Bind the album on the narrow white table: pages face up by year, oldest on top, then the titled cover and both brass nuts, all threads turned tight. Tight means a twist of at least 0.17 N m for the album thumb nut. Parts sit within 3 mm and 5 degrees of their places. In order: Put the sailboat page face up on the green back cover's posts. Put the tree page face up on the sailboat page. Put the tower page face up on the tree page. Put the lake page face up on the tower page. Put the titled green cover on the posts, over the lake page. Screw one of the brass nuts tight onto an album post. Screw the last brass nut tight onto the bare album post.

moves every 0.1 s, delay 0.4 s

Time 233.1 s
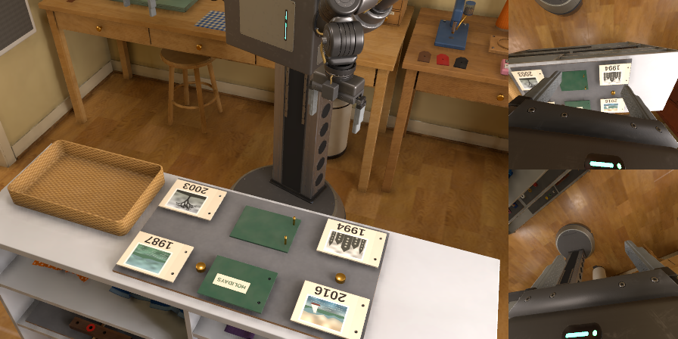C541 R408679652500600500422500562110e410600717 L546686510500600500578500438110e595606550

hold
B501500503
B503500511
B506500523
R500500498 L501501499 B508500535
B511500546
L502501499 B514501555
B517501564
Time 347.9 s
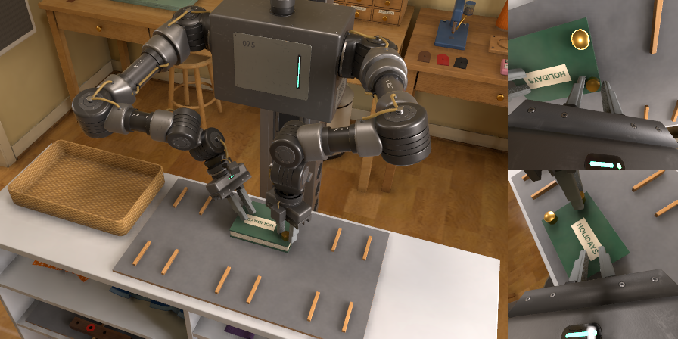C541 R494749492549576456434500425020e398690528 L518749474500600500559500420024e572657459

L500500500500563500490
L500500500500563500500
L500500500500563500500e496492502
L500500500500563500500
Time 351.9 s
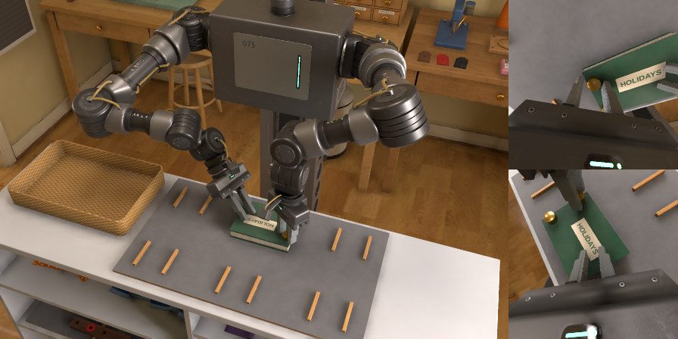C541 R494749492549576456434500425020e398690528 L518749474500600500437500578033e568647462

L499501500500438500500
L500500500500437500500
L500500499500437500500e502504499
L500500500501438500500
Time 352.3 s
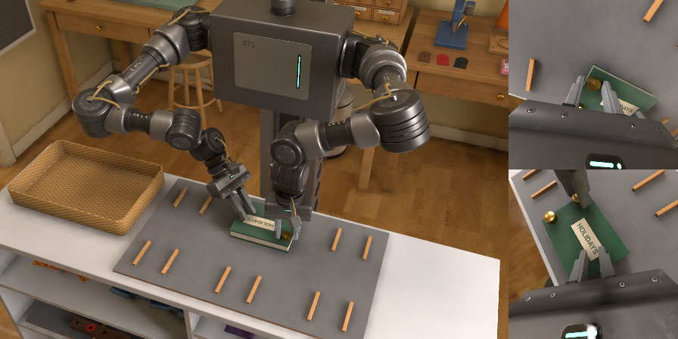C541 R494749492549576456434500425020e398690528 L518749474500600500400500501033e569650461

L499500500500438499500
L500500500500438499500
L500501499500437500500e502506499
L500501499500437500500
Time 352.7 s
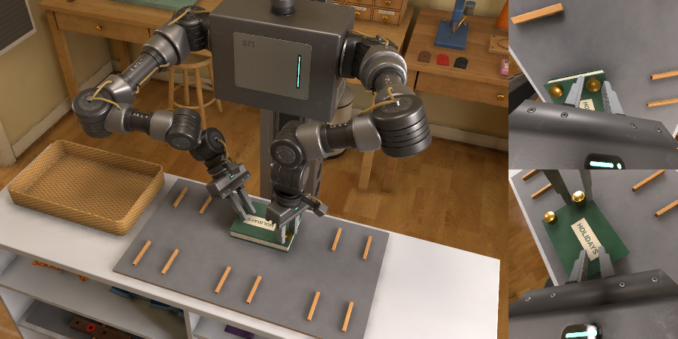C541 R494749492549576456434500425020e398690528 L518749474500600500436500423033e570652460

L500501500500438500500
L500500500500442500500e503504499
L500500500500461500500
L500500499500485500500
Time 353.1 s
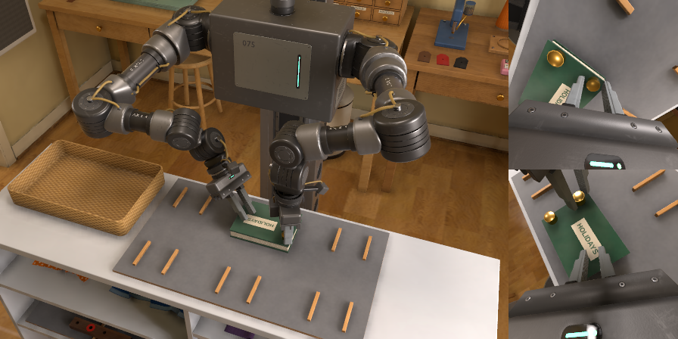C541 R494749492549576456434500425020e398690528 L518749474500600500518500402033e571655460

hold
hold
L499500500500525500483
L499500500500549500500
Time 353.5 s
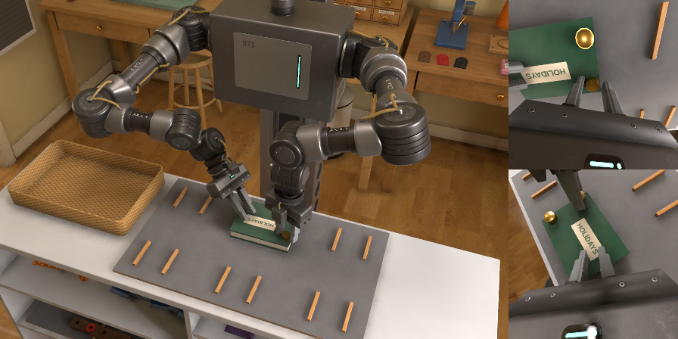C541 R494749492549576456434500425020e398690528 L518749474500600500575500434033e571657459

L500500500500562500500e498493501
L500501500500562500500
L500501500500563500500
L500501500501562500500e499492501
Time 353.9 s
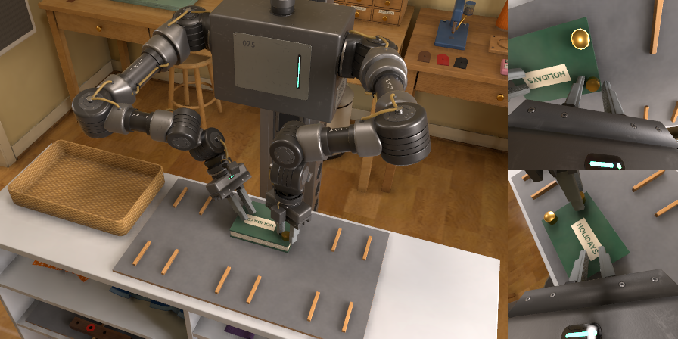C541 R494749492549576456434500425020e398690528 L518749474500600500559500419029e571657459

L500501500500562500490
L500501500500562500500
L500501500500563500500
L500501500500563500500e496492502
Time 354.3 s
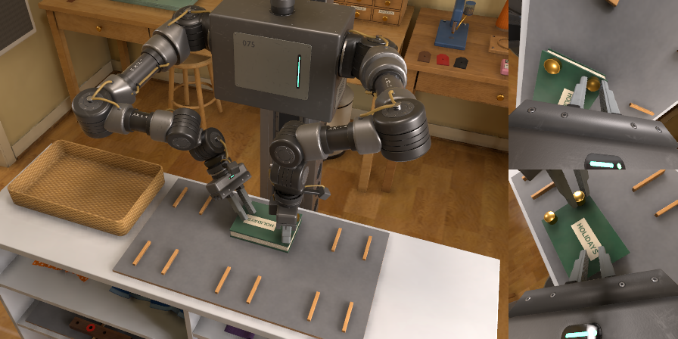C541 R494749492549576456434500425020e398690528 L518749474500600500476500403024e571655460

L500501500500562500500
L500501500500562500500
L501501500500562500500
L501501500500562500500e496493502
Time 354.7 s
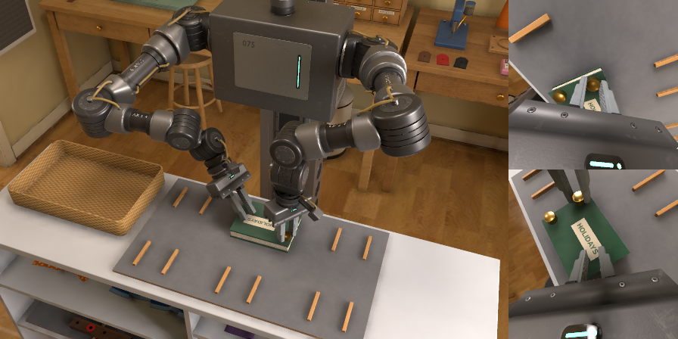C541 R494749492549576456434500425020e398690528 L518749474500600500409500458024e570652460

L501501500500561500500
L501501500500562500500
L501501500500563500500
L501501500500563500500e497493502
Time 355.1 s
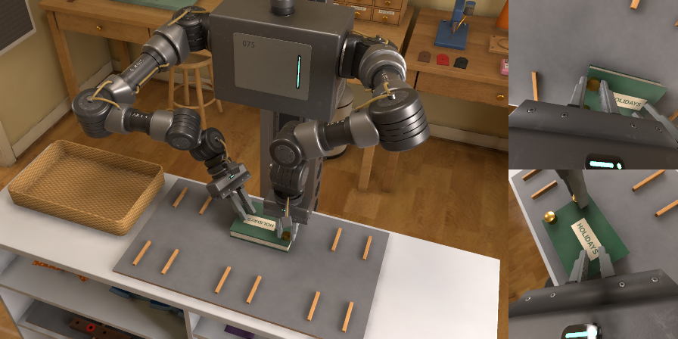C541 R494749492549576456434500425020e398690528 L517749474500600500410500543024e569649461

L501501500500563500500
L501501500500562500500
L501501500500563500500e494493503
L501501499500562500500
